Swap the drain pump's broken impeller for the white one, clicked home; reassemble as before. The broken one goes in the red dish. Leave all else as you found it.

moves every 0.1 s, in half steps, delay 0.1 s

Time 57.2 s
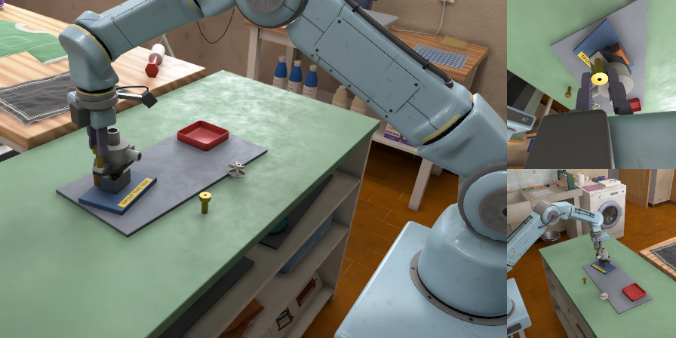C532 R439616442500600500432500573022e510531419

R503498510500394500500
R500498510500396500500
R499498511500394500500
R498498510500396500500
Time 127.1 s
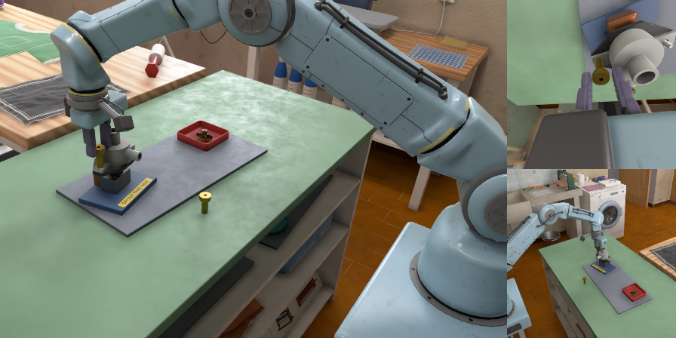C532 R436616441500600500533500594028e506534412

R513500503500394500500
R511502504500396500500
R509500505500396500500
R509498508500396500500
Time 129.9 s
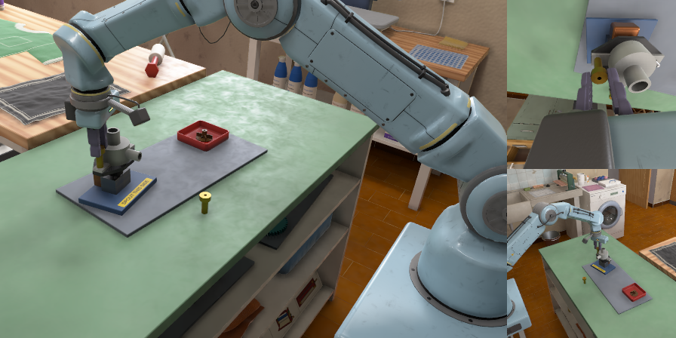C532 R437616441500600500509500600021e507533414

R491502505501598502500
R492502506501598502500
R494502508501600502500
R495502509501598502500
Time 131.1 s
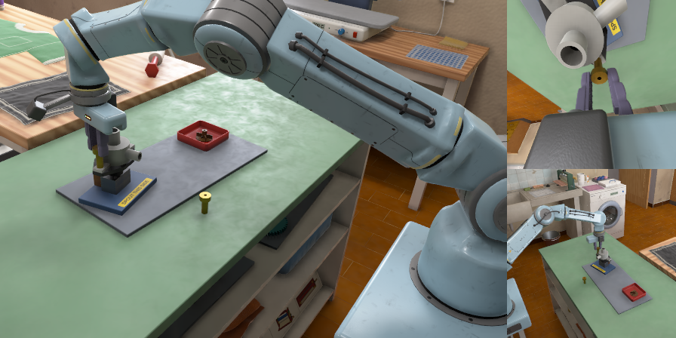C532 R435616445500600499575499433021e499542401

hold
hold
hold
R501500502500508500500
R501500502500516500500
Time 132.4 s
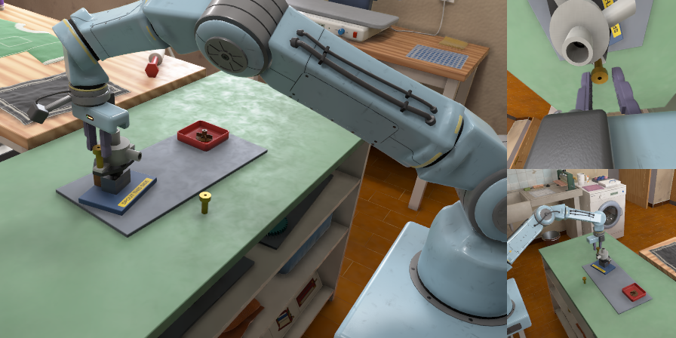C532 R434616445500600499583500444028e500542402

R500498503
R501486502500496500500
R502470499500488500500
R517464499500468500500
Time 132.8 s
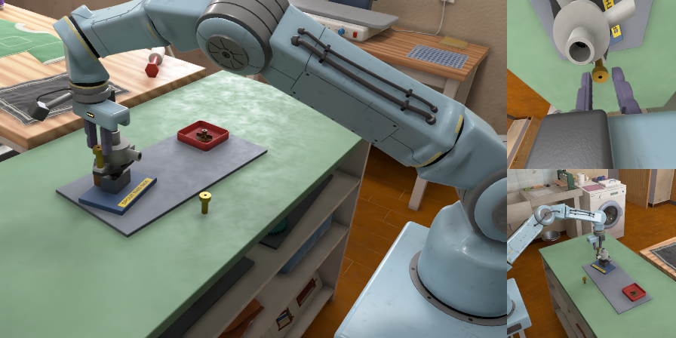C532 R435614446500600499584500446028e500541403

R542472497500444500500
R566490495500428500500
R577508494500416500500
R579522492500412500500
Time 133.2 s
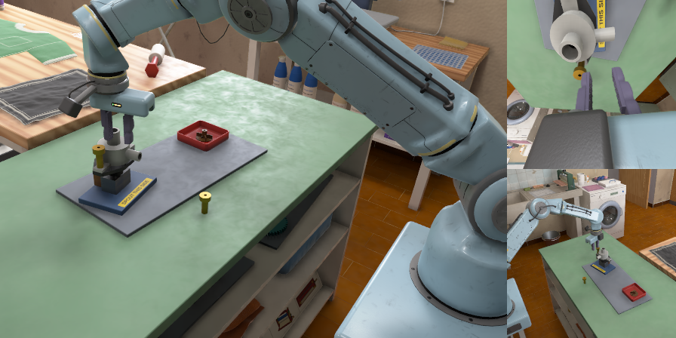C532 R445610445500600499599500487028e506530402

R578530491500412500500
R579534492500410500500
R577536494500410500500
R577540494502410499500
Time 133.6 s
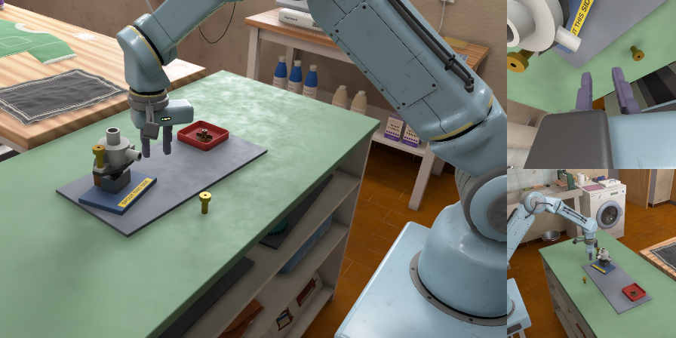C532 R462617444499600499586501552028e516518407

R575542493502410499500
R572544493500410500500
R570546494500412500500
R560544495500422500500
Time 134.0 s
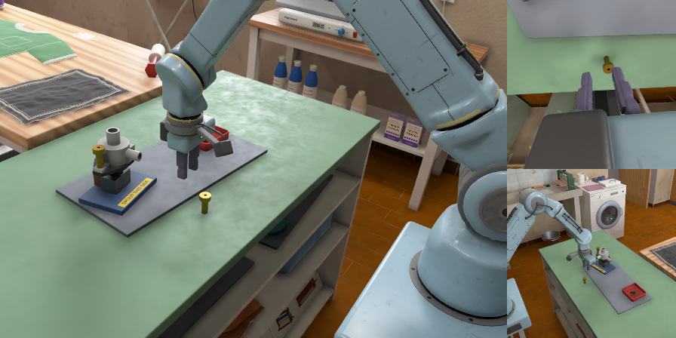C532 R476625443500600499542501591028e523513415

R544536497500440500500
R526524500500464500500
R512510498500484500500
hold
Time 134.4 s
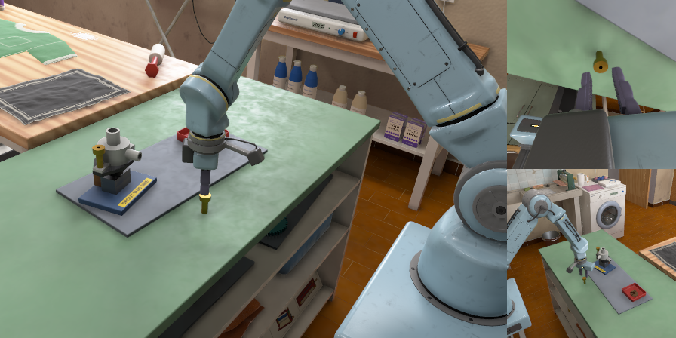C532 R486633442500600499496501600028e527513422

hold
hold
R498512501
R498526501
R500530503
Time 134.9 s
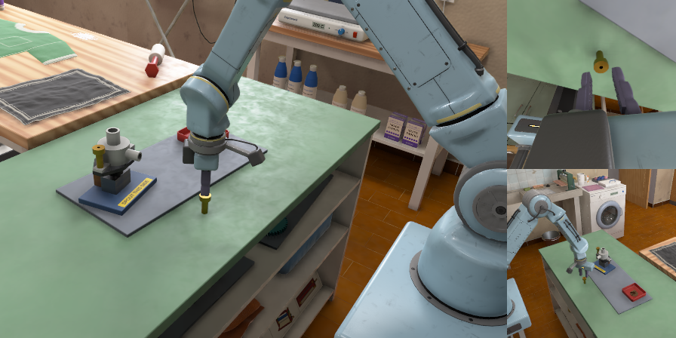C532 R486633442499600499495501600028e526514423

R501526504
R500516503
hold
hold
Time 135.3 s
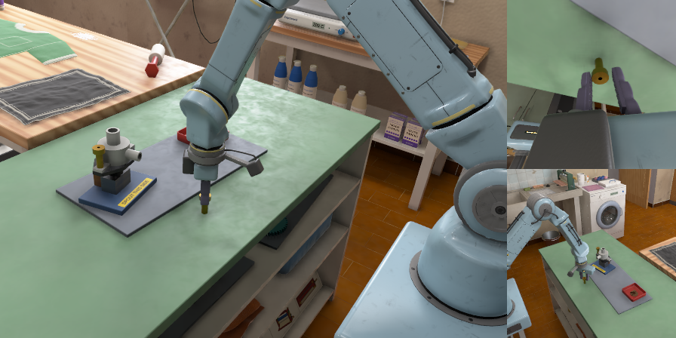C532 R486639443500600499496501600028e524517425

hold
R500500500502500499489
hold
R500500500
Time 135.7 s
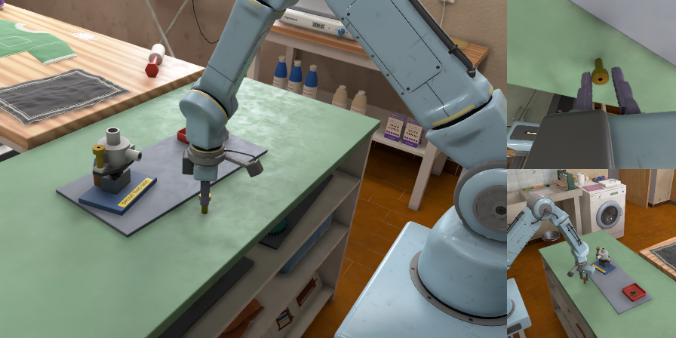C532 R486639443500600500496500600027e523517424

hold
hold
R500500500500500500493
R500496500
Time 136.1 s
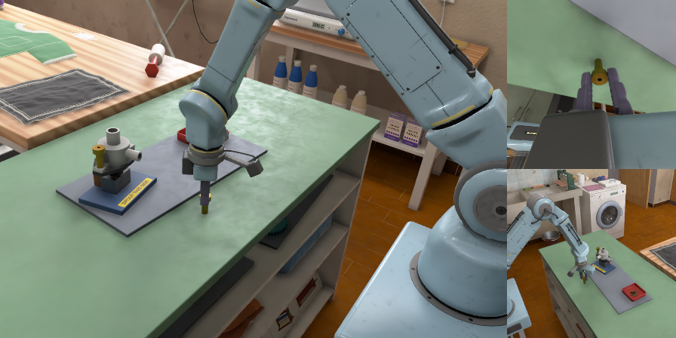C532 R486639443500600500496500600022e523517424

R500482500500490500504
R498462501500476500500
R488438507500450500500
R477422516500426500500
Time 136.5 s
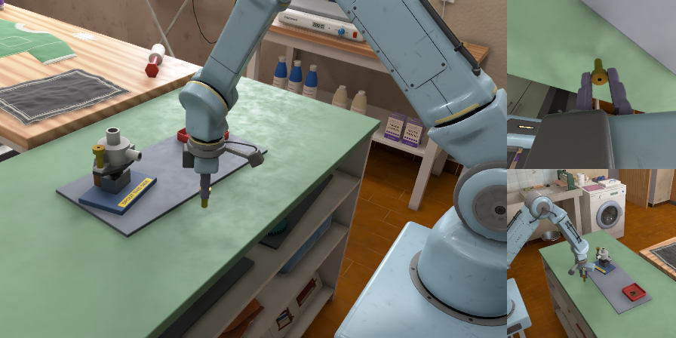C532 R486635443500600500487500599022e526515424

R463422525500414500500e537478517
R451428532500410500500e523492522
R441440538500410500500
R433448544500408500500
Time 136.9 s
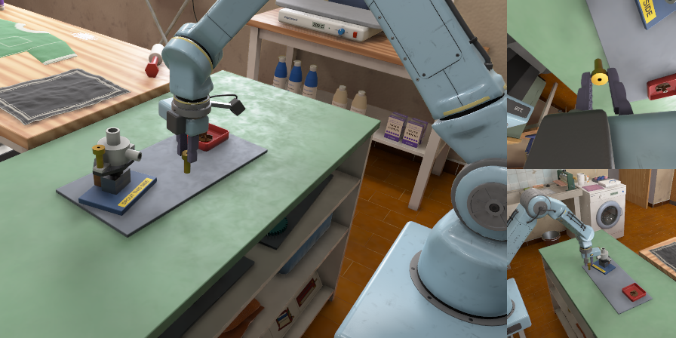C532 R478619448500600500432500574022e533510427

R429460545500410500500
R427468547500410500500
R425476548500410500500e475560546
R425484548500412500500e474576557
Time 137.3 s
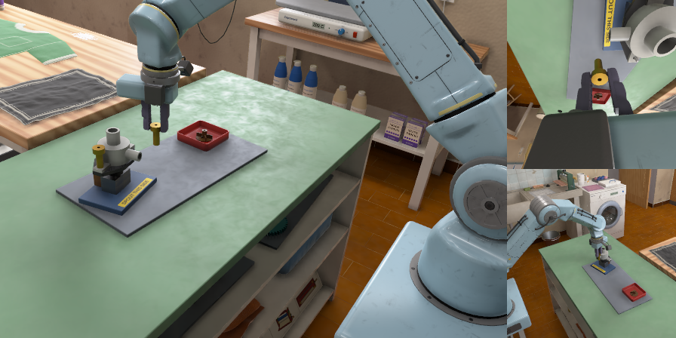C532 R463609457500600500401500515022e531517436

R433500544500420500500e468582549
R442512540500428500500
R462520523500452500500
R486522509500478500500
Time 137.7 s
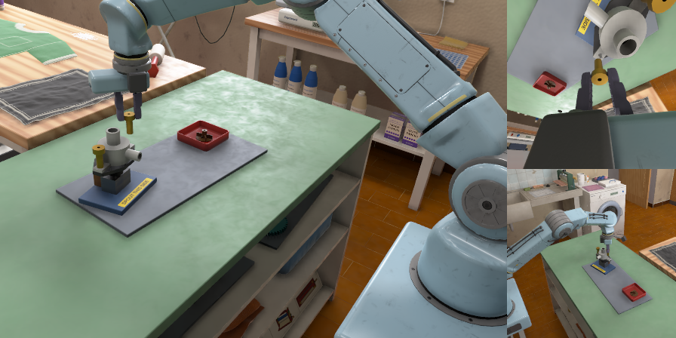C532 R447609467500600500412500452022e524534445

R498514501
hold
hold
hold
hold
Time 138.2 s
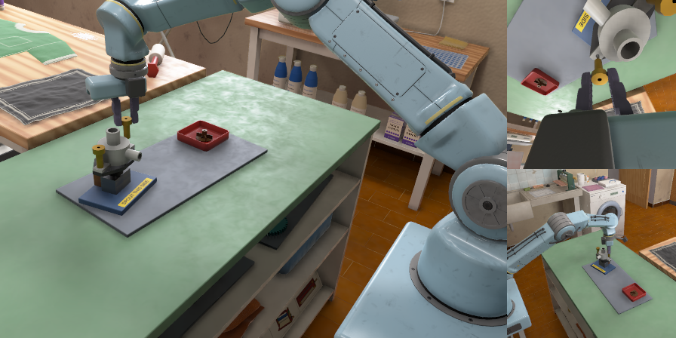C532 R447611468500600500415500447022e522537446

R499502498
hold
R499506498
R500508500
R500508500
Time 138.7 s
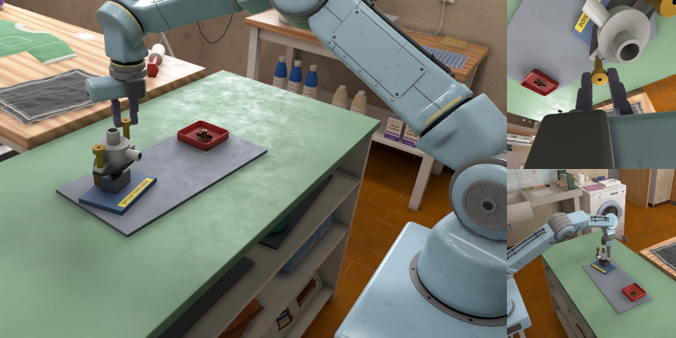C532 R447612468500600500415500447022e522538446

R500508500
R500508500
R500508500
R500508500
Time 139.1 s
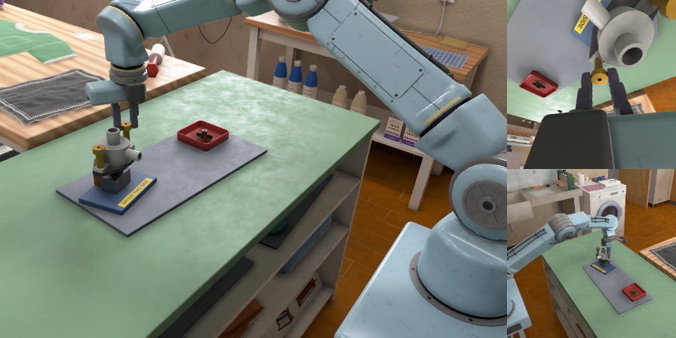C532 R447614468500600500415500447022e522538446

R500506500
R500504500
R500500500
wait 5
R500500500500524500500
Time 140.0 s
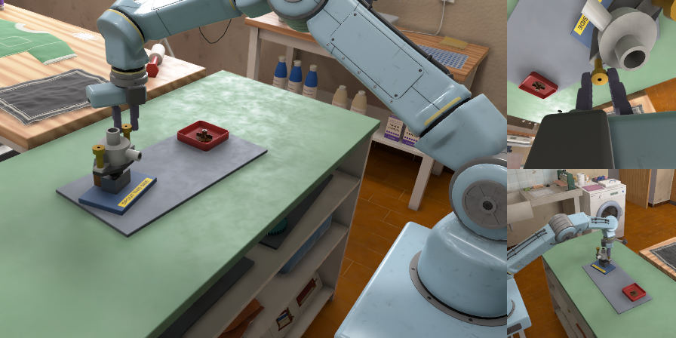C532 R447615468500600500415500448022e522539447

R500498497501552502500
R501498494501576502500
R501498494501592502500
R499498493501600502500
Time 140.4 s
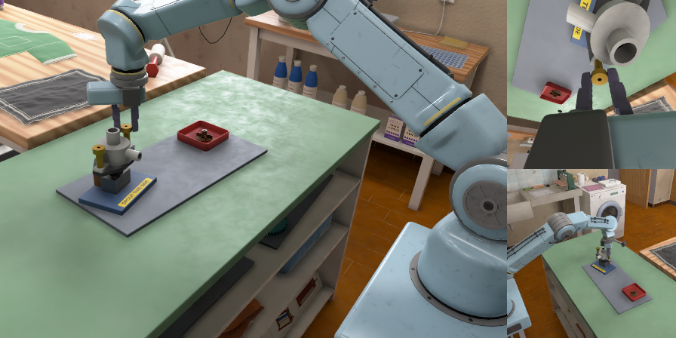C532 R447615467500600500402500479022e521537445

R498498494501602502500
R495498494501602502500
R495500494501604502500
R493500495501606502500
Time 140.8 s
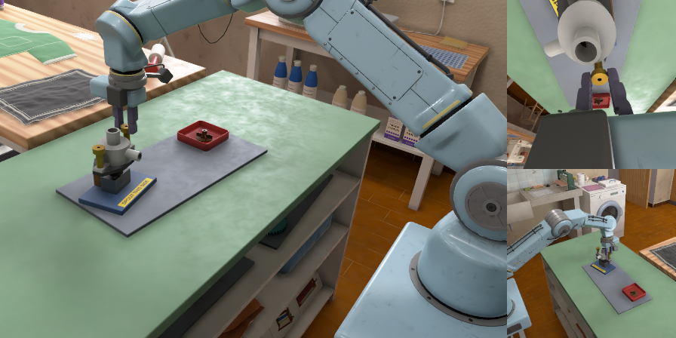C532 R446615465500600500414500552022e519535440

R493500498501606502500
R492500499501606502500
R493500501500606500500
R491500502502606499500
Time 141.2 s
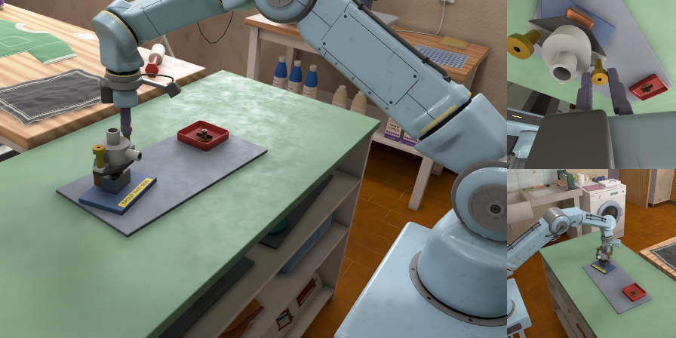C532 R445616464500600499477501597022e516535435

R493500504502604499500
R494500505500604500500
R495500507502606499500
R496500508502608499500
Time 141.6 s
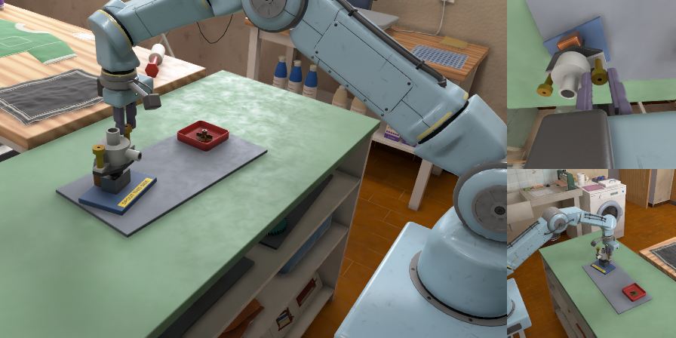C532 R443616464500600499545501589022e512536431

R496500508500606500500
R499500508500606500500e490508490
R500500510500606500500
R502500509500604500500
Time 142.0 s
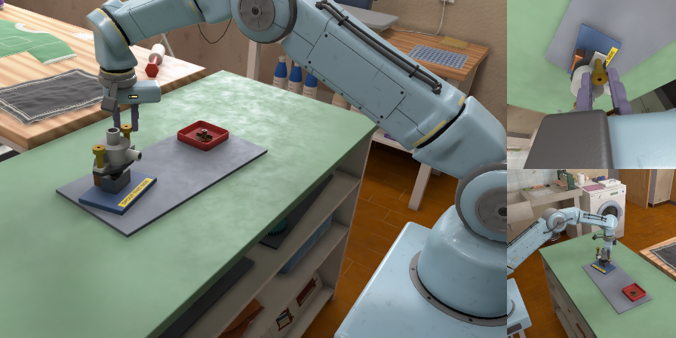C532 R442616466500600500598500520022e509538427

R504500507500606500500
R505500506500606500500
R507500505500606500500
R507500505500604500500
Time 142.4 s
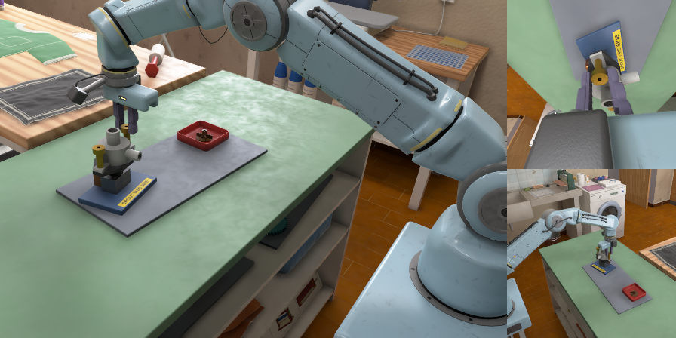C532 R442616468500600500583500444022e507540424

R508500504500604500500
R510500502500606500500
R508500501500606500500
R509500498500604500500
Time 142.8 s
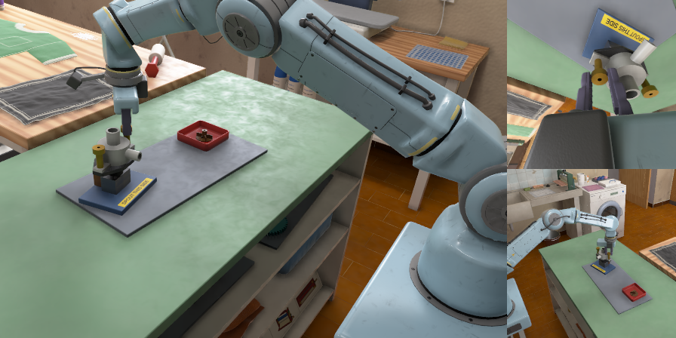C532 R444616469500600500518500402022e505541420

R507500496500604500500
R507500496500606500500
R506500495500606500500
R503500495500590500500
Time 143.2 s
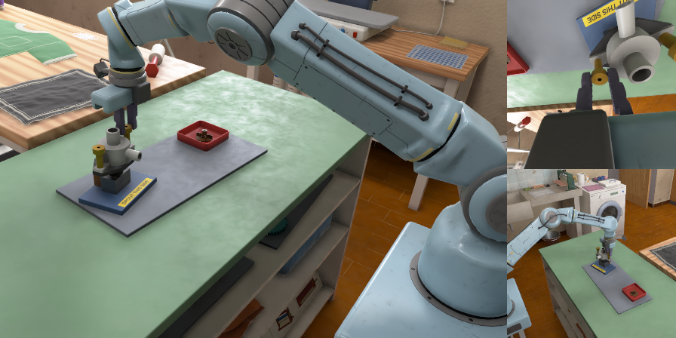C532 R446616468500600500443500418022e502542414

R502500496500568500500e487516475
R500500497501540502500
R500500500
R498500501500502500500
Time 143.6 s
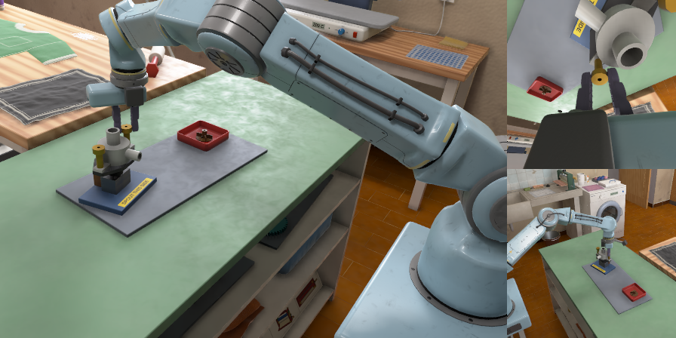C532 R447616467500600500409500458022e500545409

hold
hold
R500500500
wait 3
R500500500500500500510
R501500502500498500506
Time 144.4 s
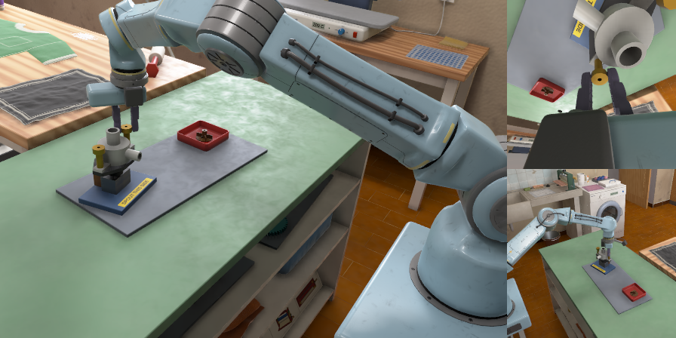C532 R447616467500600500409500459022e500545409

R500500503500492500500e497506497
R499500506500472500500e496510498
R499502506500450500500
R499500508500424500500
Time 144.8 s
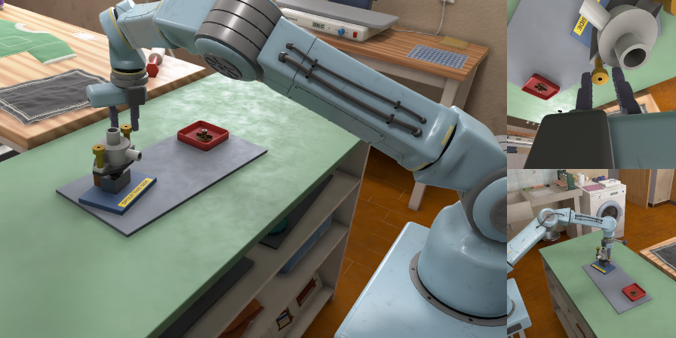C532 R447616468500600500416500446028e499546408

R495498509500404500500
R489500506500396500500
R488500504500396500500
R488500502500396500500
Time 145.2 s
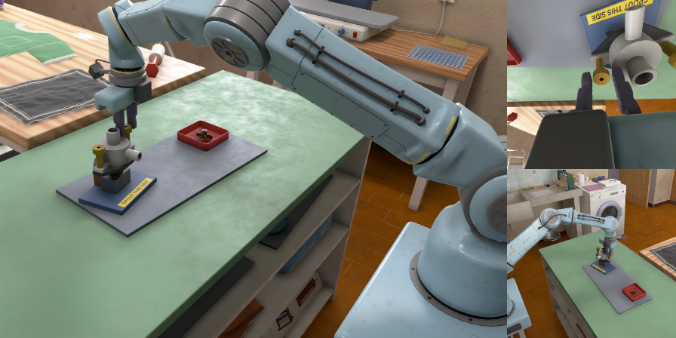C532 R445616469500600500472500404028e501544414

R487498500500396500500
R487500497500394500500
R489500496500394500500
R491500492499394498500
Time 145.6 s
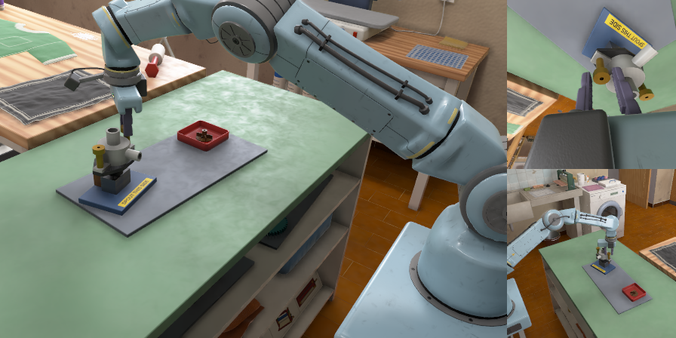C532 R443616469500600500548500412028e504543419

R492500491500394500500
R494500489500394500500
R497500490500396500500
R498500488500394500500
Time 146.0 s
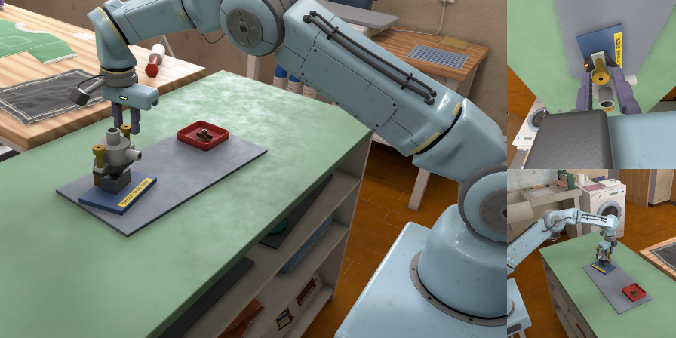C532 R441616467500600500593500464028e506541423

R501500489502394499500
R501500489502396499500
R504500489500396500500
R508500491500396500500
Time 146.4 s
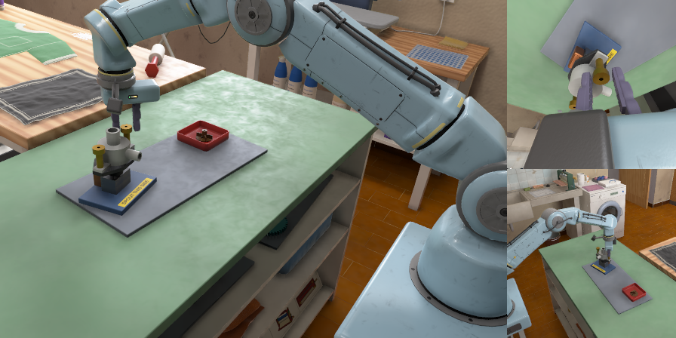C532 R441616465500600500587500550028e508539426

R509500492500394500500
R511500494500394500500
R513500497500394500500
R512500498500394500500
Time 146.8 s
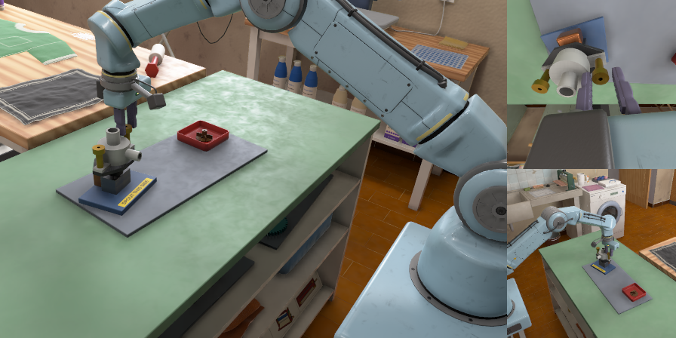C532 R443616463500600500534500594028e512536430

R510500500502396499500
R511498504502396499500
R512500506500394500500
R509502508500394500500
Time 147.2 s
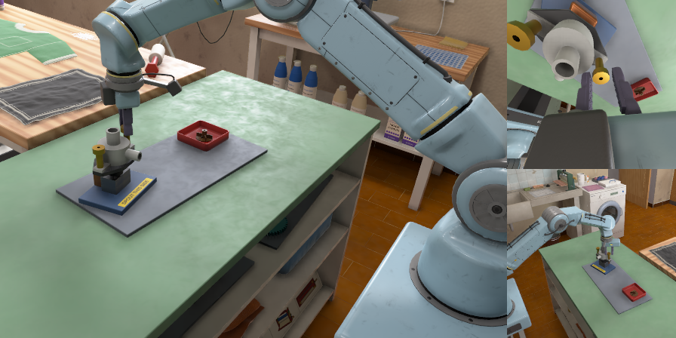C532 R446616464500600500449500586028e516534434

R508500509500394500500
R506500511499394498500
R504500512500396500500
R500500510500398500500
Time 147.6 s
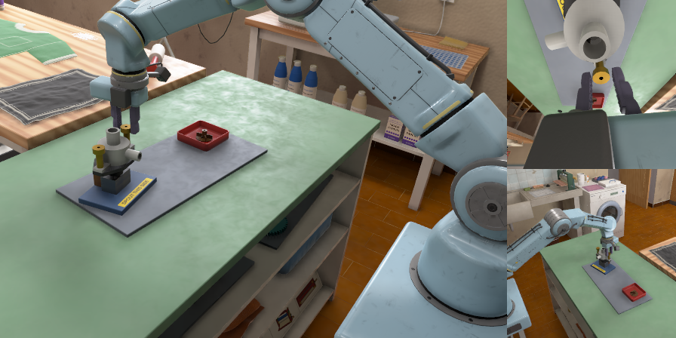C532 R447616465500600500405500532028e519535440

R499500511500400500500
R498500510500414500500e507516525
R498500507500436500500
R497500503500464500500
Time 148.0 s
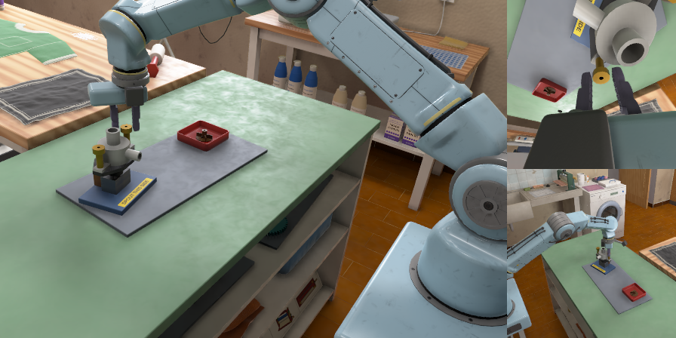C532 R447615468500600500410500456028e521537445

R497502500500488500500
hold
R500500500
R500500500500500500490
R500498500500502500500
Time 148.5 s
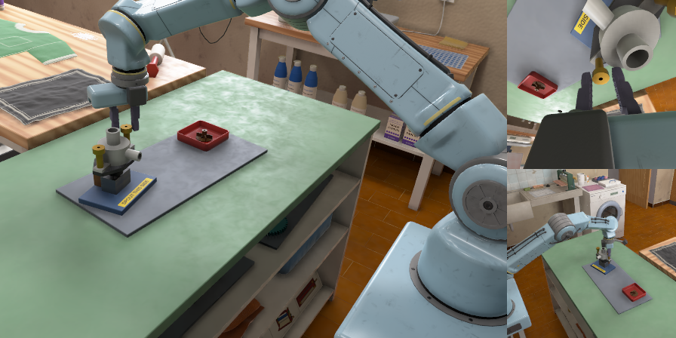C532 R447616468499600500415500447028e522538446

R499498498499506498500
R500498497499526498500
R500498497500548500500
R501498494500572500494
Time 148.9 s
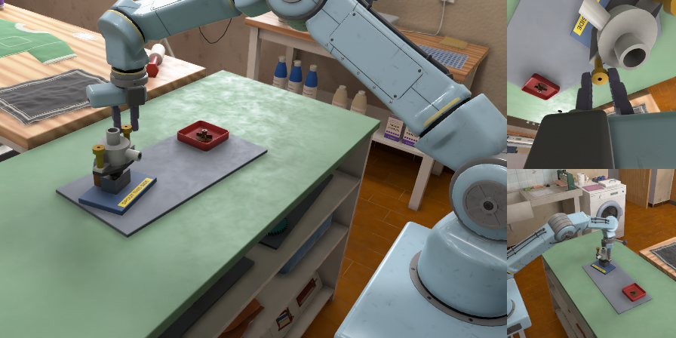C532 R447616468500600500413500451022e521538445

R499498493500590500500
R498498491500600500500
R496498493500606500500
R495498494501606502500
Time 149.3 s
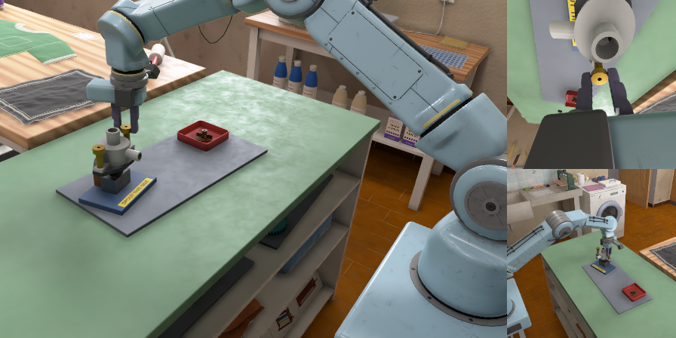C532 R447616466500600500401500516022e520536442

R494498492501606502500
R492498496500604500500
R492498496502606499500
R490498498502606499500
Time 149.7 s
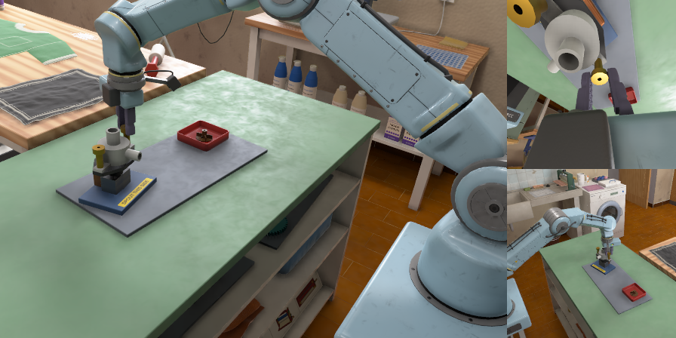C532 R446616464500600499442501582022e517535437

R490498500500606500500
R490498503500604500500
R491498505500604500500
R492498506500604500500
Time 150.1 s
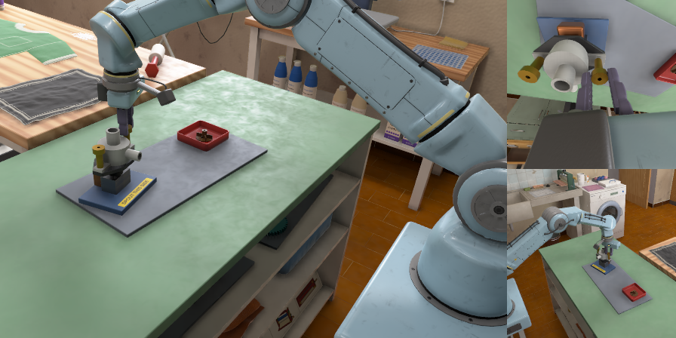C532 R444616463500600499508501600022e513535432

R494498508500608500500
R495498509500606500500
R496498511500606500500
R498498510500606500500
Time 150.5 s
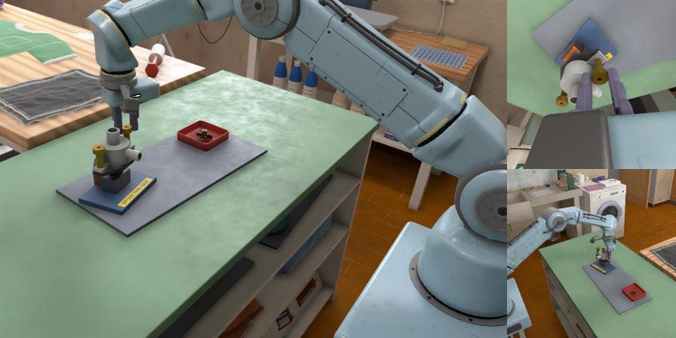C532 R442616465500600500583500556022e510538427

R499498511500604500500
R502498512500604500500
R503498510500606500500
R506498511500606500500
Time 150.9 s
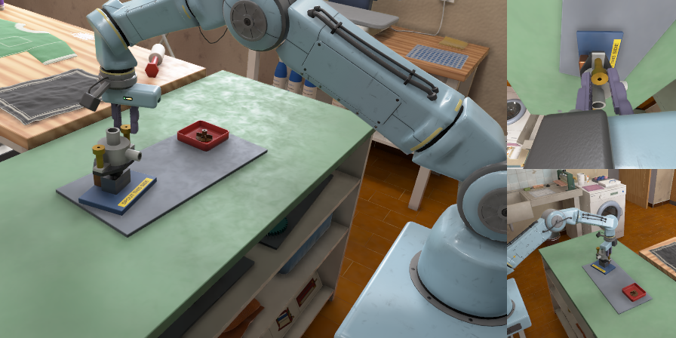C532 R441616466500600500600500490022e507540424

R508498509500606500500
R508498506500606500500
R509498505500606500500
R510498502500604500500
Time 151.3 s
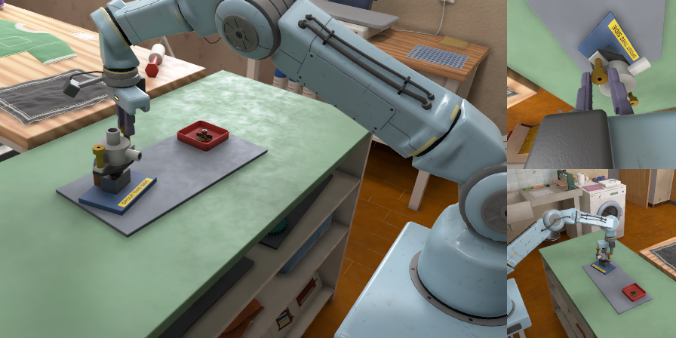C532 R443616468500600500554500416022e504542420

R511500501500604500500
R510500500500606500500
R510500497500606500500e492502481
R509500495500604500500e492504478
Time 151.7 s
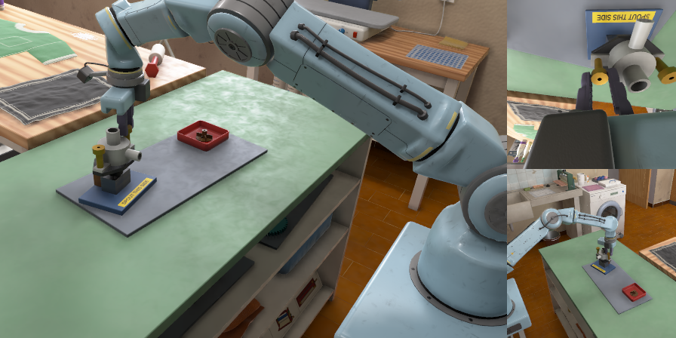C532 R444616469500600500488500401022e502543415

R508500494500604500500
R505500493500590500500
R503500495500570500500
R500500497500540500500e490512485
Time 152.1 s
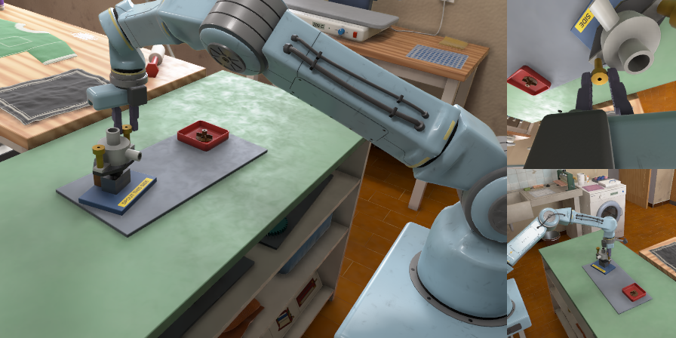C532 R446616468500600500422500437022e500545410

R500500500500516500500
hold
hold
R500500500500496500510
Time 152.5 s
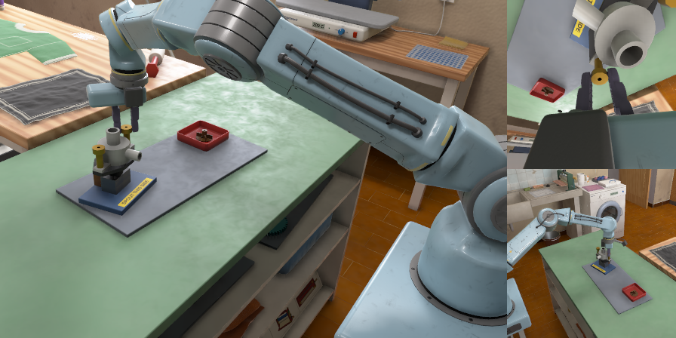C532 R447616467500600500409500459022e499546408

R501500502500490500506
R501500504500472500500
R501500507500448500500
R496498508500420500500
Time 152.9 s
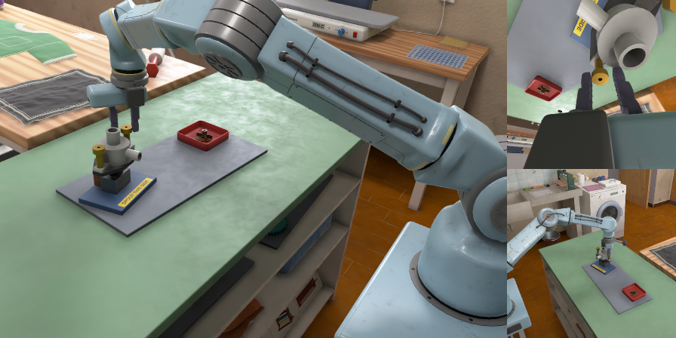C532 R447616467500600500413500450028e499545409

R491498508500400500500
R491500508500394500500
R488500504500392500500
R488500502500392500500
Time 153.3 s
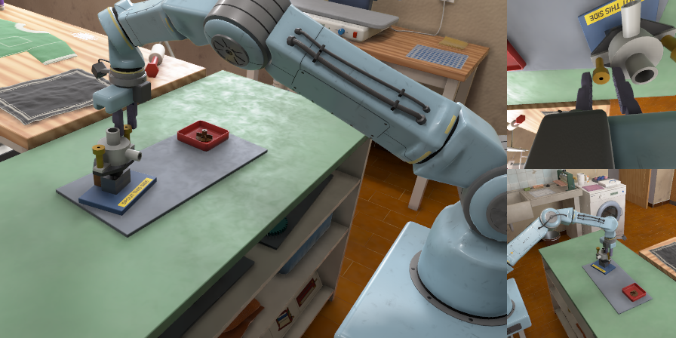C532 R446616469500600500456500410028e502543415

R487500500499390498500
R487500497499390498500
R489500493500392500500
R491500492500390500500
